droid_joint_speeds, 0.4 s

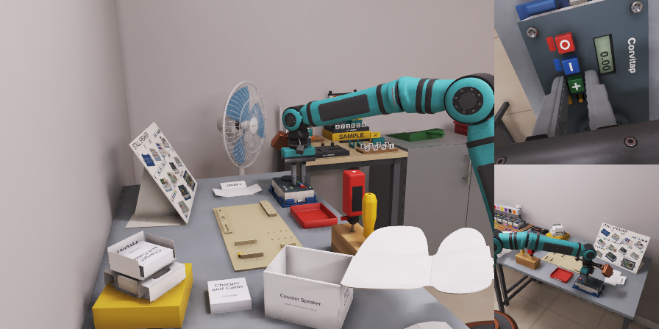R joints 57 15 89 0 76 37, 465 -624 66, 0 0 -100, 100 -7 0, 18. Camera 998 720 515, -24 -94 -26, -96 26 -4

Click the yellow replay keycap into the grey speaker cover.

[-0.13, -0.07, -0.06, 0.00, 0.13, 0.13, 0.83]
